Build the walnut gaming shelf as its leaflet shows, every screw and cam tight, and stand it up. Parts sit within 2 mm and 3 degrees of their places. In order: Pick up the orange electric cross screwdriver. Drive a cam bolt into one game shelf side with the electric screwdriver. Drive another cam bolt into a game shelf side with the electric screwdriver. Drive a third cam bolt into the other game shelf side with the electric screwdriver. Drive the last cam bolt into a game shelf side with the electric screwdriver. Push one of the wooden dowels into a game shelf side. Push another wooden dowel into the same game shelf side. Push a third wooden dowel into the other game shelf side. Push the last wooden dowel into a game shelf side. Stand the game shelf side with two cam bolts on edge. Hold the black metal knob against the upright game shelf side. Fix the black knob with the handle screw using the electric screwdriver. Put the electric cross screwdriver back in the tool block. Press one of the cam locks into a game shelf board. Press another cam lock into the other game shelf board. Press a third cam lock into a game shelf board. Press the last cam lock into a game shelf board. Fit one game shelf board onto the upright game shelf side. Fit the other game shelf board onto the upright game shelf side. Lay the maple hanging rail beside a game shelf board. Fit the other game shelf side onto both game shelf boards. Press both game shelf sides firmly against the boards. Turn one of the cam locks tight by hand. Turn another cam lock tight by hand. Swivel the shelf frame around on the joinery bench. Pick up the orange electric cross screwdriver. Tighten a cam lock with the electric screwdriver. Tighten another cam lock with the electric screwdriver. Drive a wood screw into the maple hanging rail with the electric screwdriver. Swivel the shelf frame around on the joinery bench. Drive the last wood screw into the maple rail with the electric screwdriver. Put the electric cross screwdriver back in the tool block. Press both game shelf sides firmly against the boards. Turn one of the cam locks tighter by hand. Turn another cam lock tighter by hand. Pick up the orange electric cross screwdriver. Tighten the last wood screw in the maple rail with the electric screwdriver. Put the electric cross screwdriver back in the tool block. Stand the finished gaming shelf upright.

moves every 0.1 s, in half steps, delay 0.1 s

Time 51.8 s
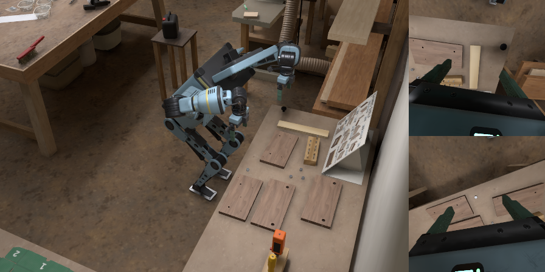C542 R527825614500600500553500585110e452787622 L591824687500600501554500584110e603798757

hold
R500496500 L500496500
R498488501e497486503 L498488501e501498496
R498476501e497472505 L498476501e500492494
R500466502e497462505 L498466501e498482493
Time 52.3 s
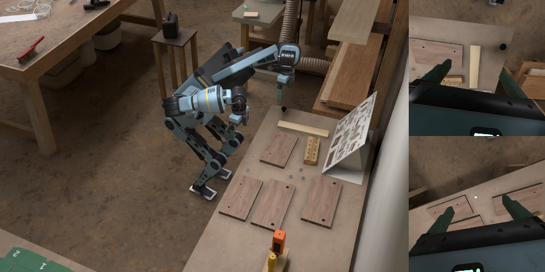C542 R527823614500600500553500585110e452786623 L590822687500600501554500584110e603798756

R500458500e499456506 L500458500e495474495
R500450500e500450508 L500450500e491466496
R500450500e500450510 L500450500e488460497
R500456500e498454508 L500456500500500498500e490460500
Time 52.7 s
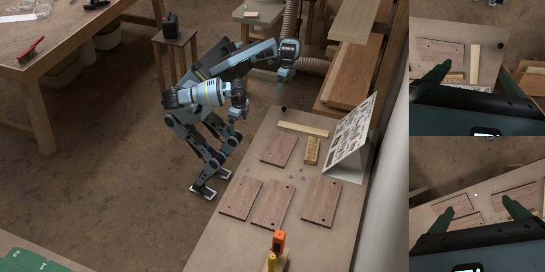C542 R527813614500600500553500585110e452777624 L590812687500600500554500584110e602792755

R500458500e499456506 L500458500e489460501
R500460500e499458506 L500460500e491460502
R500460500e499460506 L500460500e491460502
R502462500e499462504 L500462498e493462502
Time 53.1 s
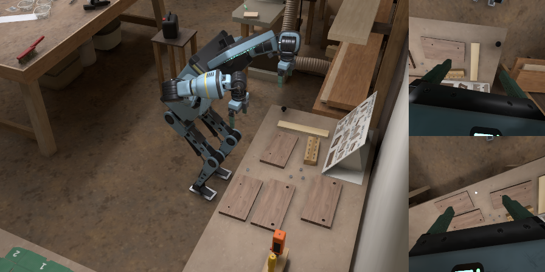C542 R526802614500600500553500585110e452764626 L590801687500600501554499584110e599781755

R502462500500500498500e499460504 L500462498e493460502
R500460498e499458506 L502460500e493460502
R500460500e499460504 L500460500e493460502
R500458500e501458504 L500458500e491458502
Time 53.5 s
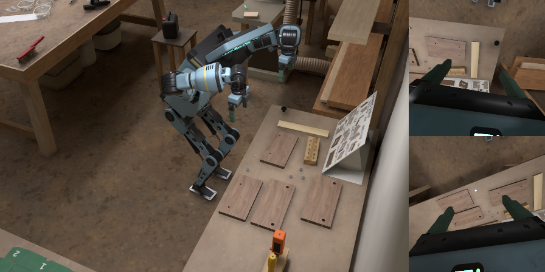C542 R527795614501600500553499585110e451757627 L590793687500600500554499584110e598774755

R500458500e501458504 L500458500e491458502
R500460500e501458504 L500460500e493460502
R500460500e501458504 L500460500e493460502
R500460500e501458504 L500458498e493460502
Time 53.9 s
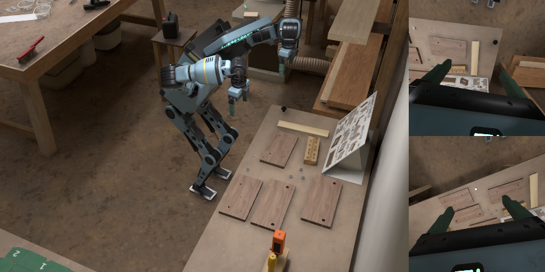C542 R527785614501600500553499585110e452748628 L590784687500600501554499584110e596765755

R500458500e501458504 L500458498e492458500
R500458500e501456504 L500458500e493458502
R500464500e501458502 L502464500e495462503
R502474499e500462500 L502474500e499468504
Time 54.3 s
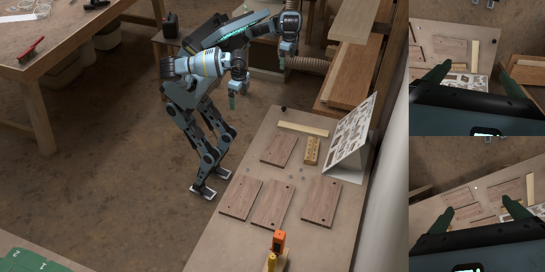C542 R527776614501600500553499585110e452739629 L590775687500600500554499584110e594756755

R502488499500500502500e502476499 L502488499500500502500e501480502
L502498499
hold
hold
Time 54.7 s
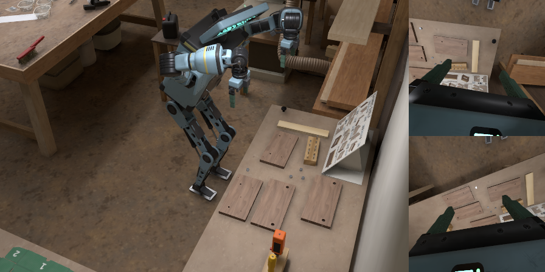C542 R527774614500600500553500585110e452733628 L591773686499600500554500584110e594752756

R500496500
hold
hold
L499500498
L495500497498500501500
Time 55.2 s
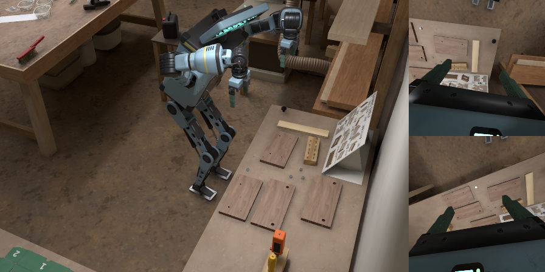C542 R527774614500600500553500585110e452733629 L591773687499600500554500584110e594751756

L491500494497498503500
L488500491494498507500e500496500
L483502485491498510500e500494506
L478502482489496512500e502498507
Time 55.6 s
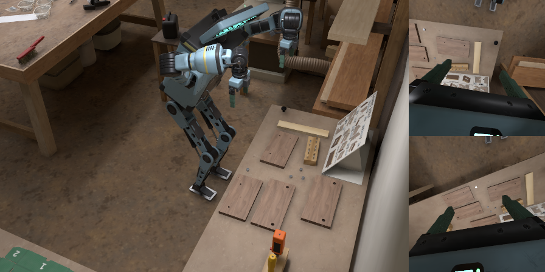C542 R527774614500600500553500585110e452733629 L589773685497600498553504585110e594752756

L472500481488494514500e503500505
L468498478488494516500e502498507
L463498474485492519500e504498509
L459496473484490523500e506500510
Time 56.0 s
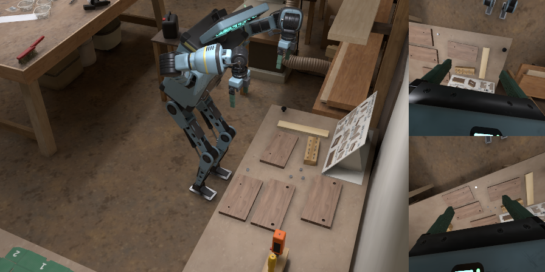C542 R527774614500600500553500585110e452733629 L582773680485598488547518586110e595751758

L455492472485488527500e503496511
L450488471484486531500e505496512
L448484470485484533500e505500512
L445478472486482538500e506500510
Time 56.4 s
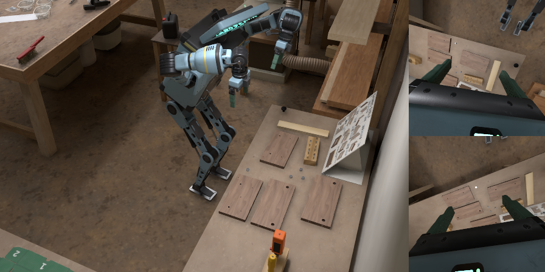C542 R527774614500600500553500585110e452733629 L571771674467591474533537587110e596750760

L446474470487480542500e507500514
L448466470486478546500e508498516
L450460471490474549500e508498518
L453454472493472552500e506498516
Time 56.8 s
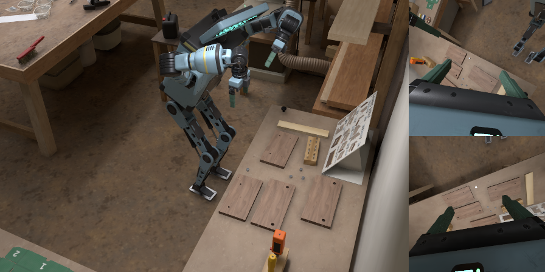C542 R527774614500600500553500585110e452733629 L561766668447576461508550586110e597750762

L460448469496470557500e506498516
L469446468499468562500e506498516
L481442468501466564500e508498518
L496442468504464567500e507500520
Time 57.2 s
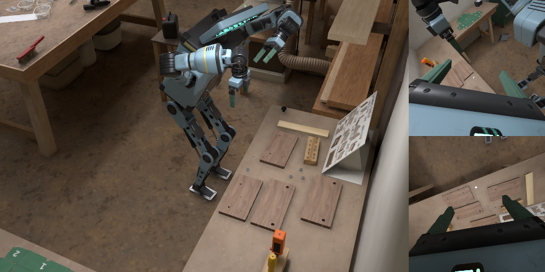C542 R527774614500600500553500585110e452733629 L552755661432549445467546582110e598749766

L510444467508462568500e507500520
L525448467511460571500e507500520
L541452469513458573500e509502521
L557464469516456576500e509502523
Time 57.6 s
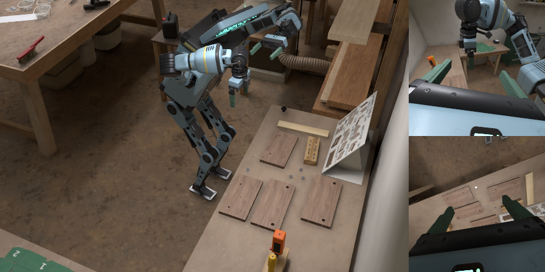C542 R527774614500600500553500585110e452733629 L553743654434517427428513568110e599749770

L573476473518456579500e507500522
L588490479519454581500e508500525
L600504488522452584500
L610518498524450586500
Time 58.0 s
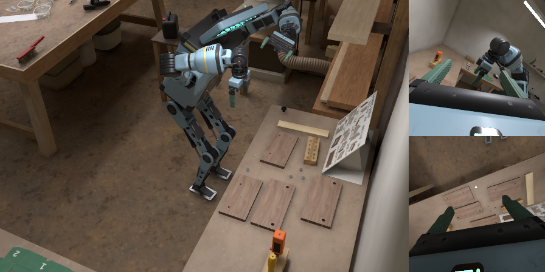C542 R527774614500600500553500585110e452733629 L569738648459496409419457539110e601749775

L619534511523450588500
L622546524520448592500
L620560540520446596500
L614574555519446597500e510510542
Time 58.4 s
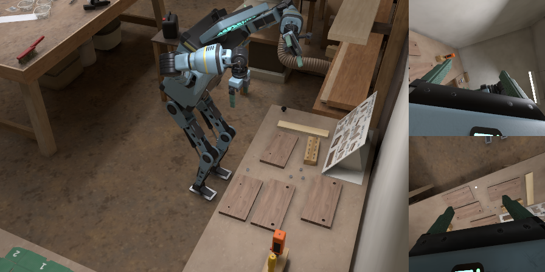C542 R527774614500600500553500585110e452733629 L594745650499500400459409501110e604750782

L606584570517444597500e507506545
L593592583514442594500e509512546
L576596591512440592500e509514548
L560602599513440590500e507516545
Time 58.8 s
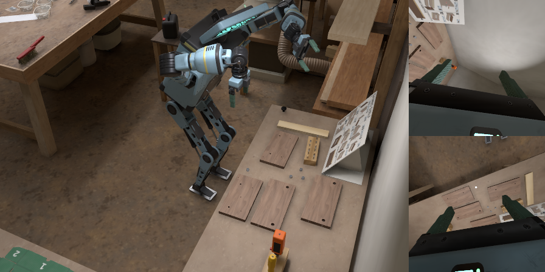C542 R527774614500600500553500585110e452733629 L617763665532525409535407487110e606753792

L540598605512440583500
L523594607514440576500
L510588608516442570500
L498582607515444565500
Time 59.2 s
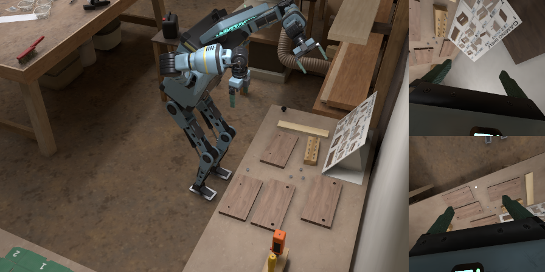C542 R527774614500600500553500585110e452733629 L627787691543563435588453513110e608759805

L487574604516446560500
L477564599518450552500
L472554594519452546500
L468546589520454542500
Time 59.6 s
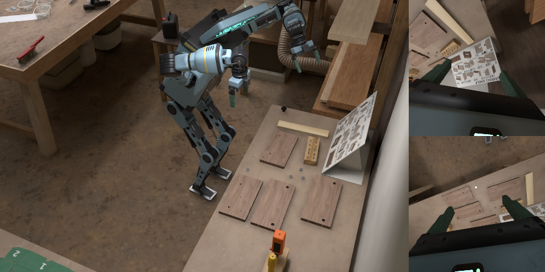C542 R527774614500600500553500585110e452733629 L625801711534584457590486542110e608761812

L467538582520460536500
L467532576519464532500
L467524568518468527500e499516522
L469518560519472523500
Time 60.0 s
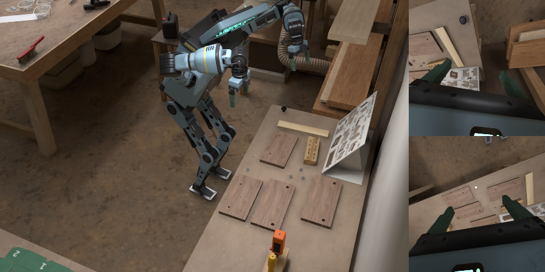C542 R527774614500600500553500585110e452733629 L617810732516597481571501570110e607765820

L472514553517476521500
L476512546515480516500
L478508538511484513500
L483506529510488511500
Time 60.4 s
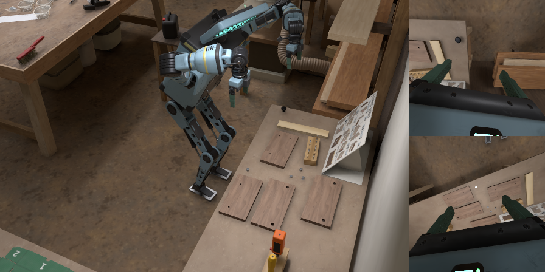C542 R527774614500600500553500585110e452733629 L611813742506600494559502581110e606766823

L488504522508490508500
L493502513
L497500505502498500500
hold
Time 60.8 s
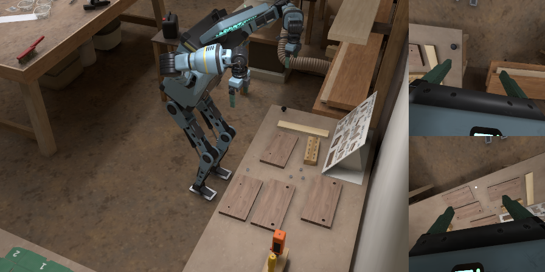C542 R527774614500600500553500585110e452733629 L608814747500600500553500585110e606767825

hold
L500500502
L495500521
L486500548
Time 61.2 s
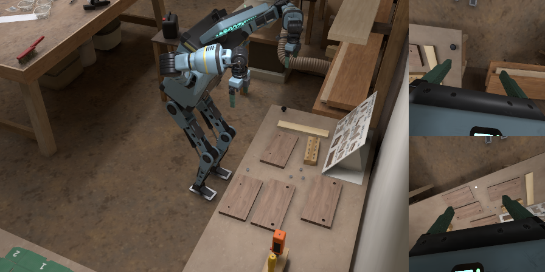C542 R527774614500600500553500585110e452733629 L608814749500600500553500585110e605767827

L476500581
L470500604
L469502610
L469502599
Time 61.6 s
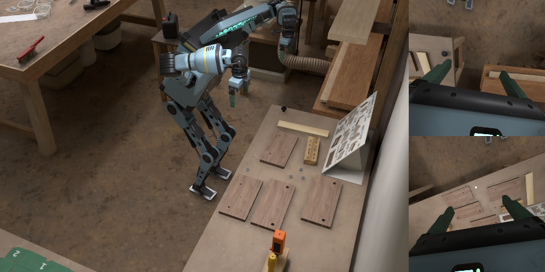C542 R527774614500600500553500585110e452733629 L602814770501600500553500585110e596775846

L478500573
L486500546
L493500521
L499500506
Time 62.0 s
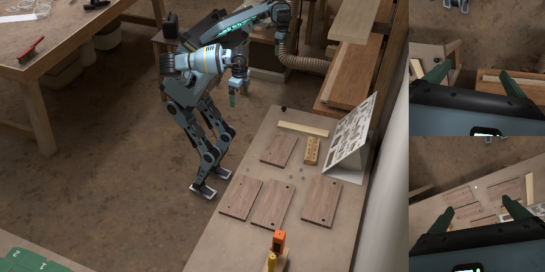C542 R527774614500600500553500585110e452733629 L599814781501600500553500585110e589780855

hold
hold
hold
B501498500
B504495501
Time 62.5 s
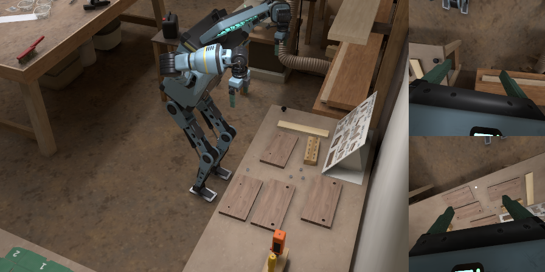C542 R527774614500600500553500585110e452733629 L599814781501600500553500585110e589780855

B508490502
B511486503
B513483504
B516480505
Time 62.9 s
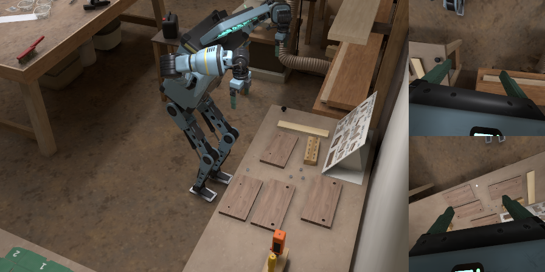C542 R528774609500600500553500585110e453733624 L599814777500600500552500585110e589780851

B518477505
B520473506
B523471507
B525469507
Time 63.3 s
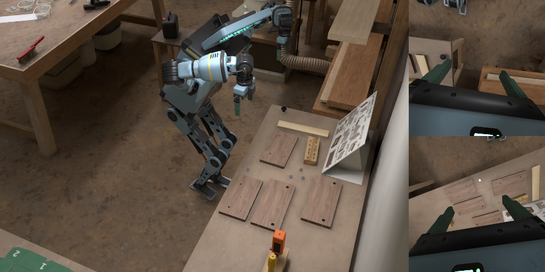C542 R532774595500600500551500586110e458733606 L600814765500600500551500586110e588780836

B526467507
B527465508
B528463508
B529462508
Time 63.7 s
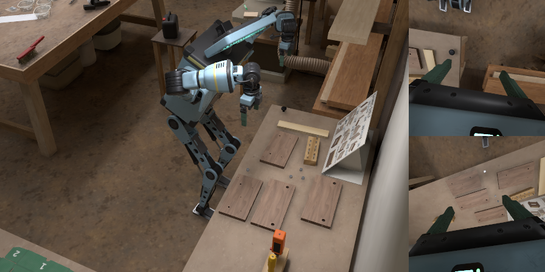C542 R538774578500600500549500587110e463733586 L602814748500600500549500587110e588780819

B529462509
B529463509
B529463508
B529464508
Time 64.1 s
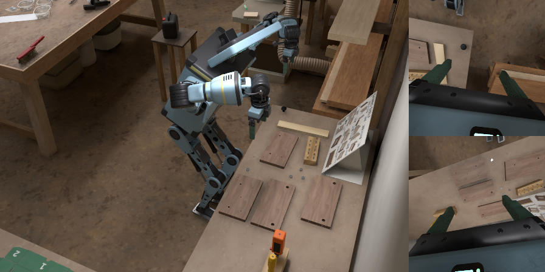C542 R545774558500600500547500588110e470733565 L604814730500600500546500589110e589780801

B527465508
B526466508
B525468507
B523470506
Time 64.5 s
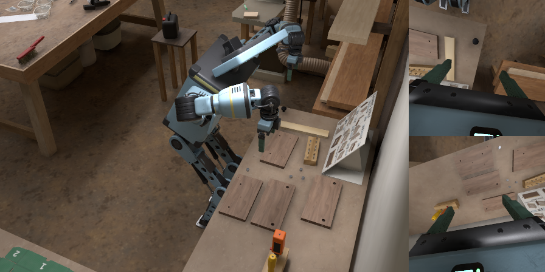C542 R551774540500600500545500589110e476733545 L606814714500600500544500590110e590780785

B521473506
B519476506
B516480505
B513483504
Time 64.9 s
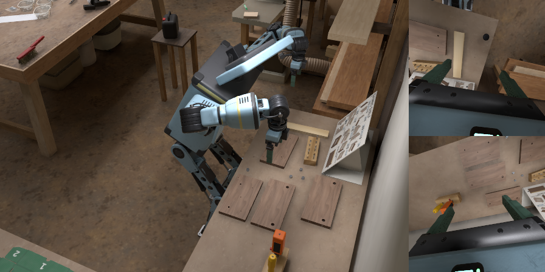C542 R556774528500600500543500590110e480733534 L608814703500600500543500590110e590780775

B510486503
B508490502
B505494501
hold
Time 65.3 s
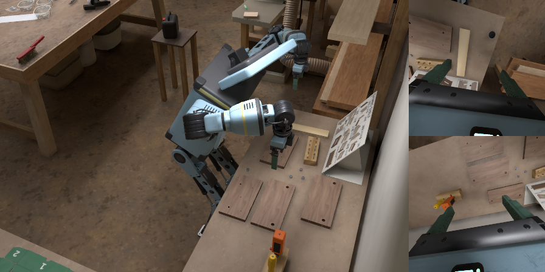C542 R559774521500600500543500591110e483733527 L610814696500600500542499591110e591780768

hold
hold
hold
hold
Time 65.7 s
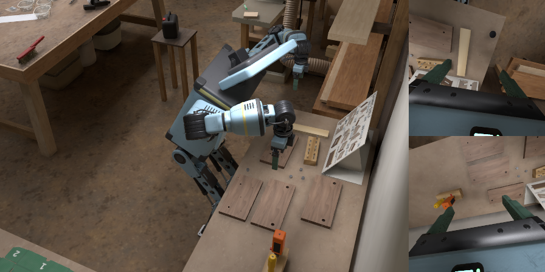C542 R559774521500600500542500591110e483733526 L610814696500600500542500591110e591780768

R499514481500514500464
R497530462500532500500
R497546439500552500500
R497560423500566500500
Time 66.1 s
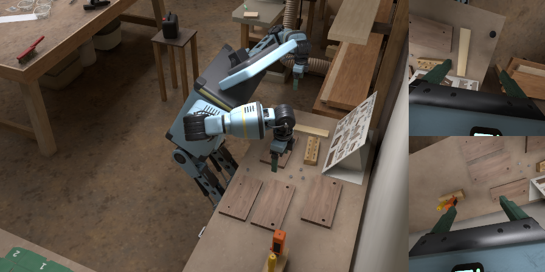C542 R559777517500600500553500585092e483734525 L610814696500600500542500591110e591780768

R494566416500570500500
R494566416500572500500
R494564418500572500500
R496564419500570500500
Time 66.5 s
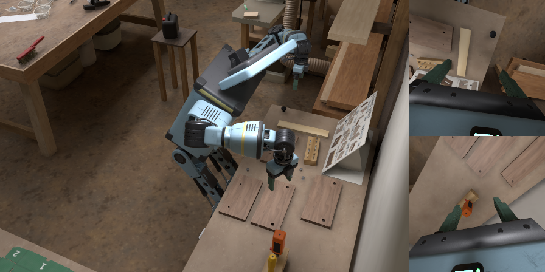C542 R557793496500600500591500541074e484740520 L610814695500600500542500591110e591780768

R496566417500572500500
R496566419500570500500
R495562420500568500500
R494558426500564500500
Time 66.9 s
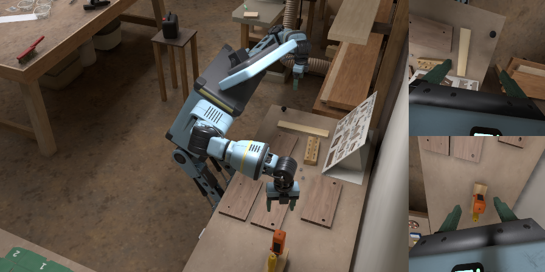C542 R556807478500600501599500488074e490746516 L610814696500600500542500591110e591780768

R495544445500548500500
R498526467498528500500
R500510484498512500500
hold
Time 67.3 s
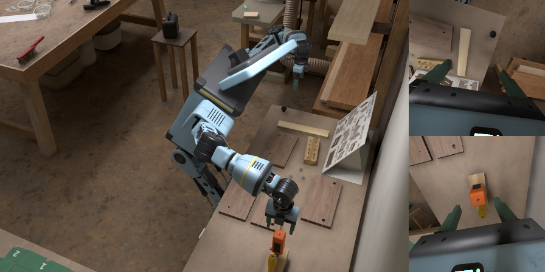C542 R555815468500600500591500459074e494749514 L610814695500600500542500591110e591780768

R502500500500500500500
hold
hold
hold
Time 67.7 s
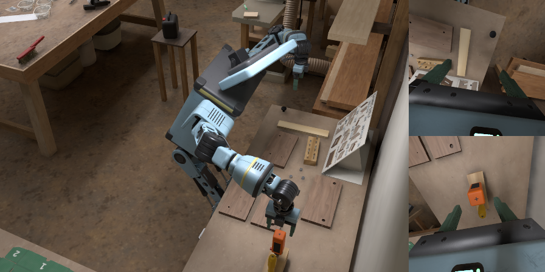C542 R555815467500600500591500458074e495750514 L610814696500600500542500591110e591780768

R500514502500500500492
R500532502
R500552502
R500562500
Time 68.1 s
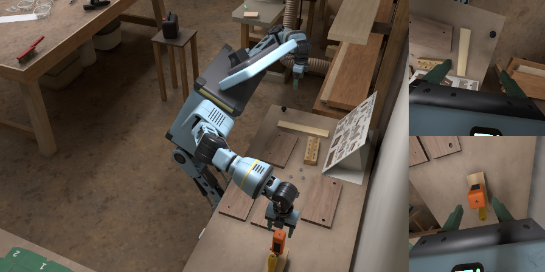C542 R555820468500600500591500458066e494751514 L610814696500600500542500591110e591780768

R500564500
R502558500e508516494
R500552502500502500500e509512496
R500546500
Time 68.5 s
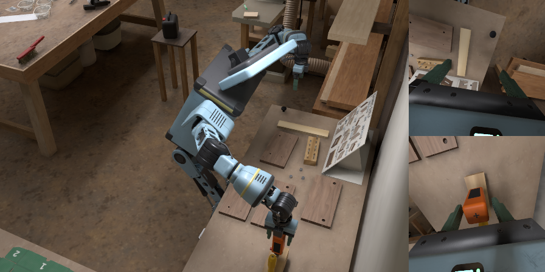C542 R555833468500600500591500458066e495755512 L610814695500600500542500591110e591780768

R500534500
R500520500
R500510500
hold
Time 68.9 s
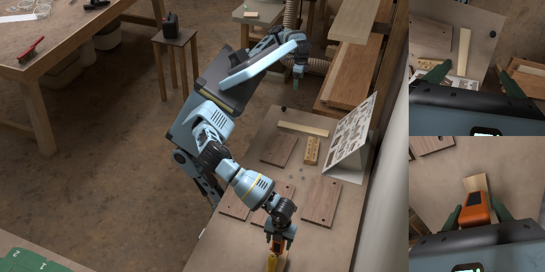C542 R555840468500600500590500457066e497758511 L610814696500600500542500591110e591781767

hold
R500498500500500500460
R500498500500500500460
R500500500500500500460
R500500500500500500460
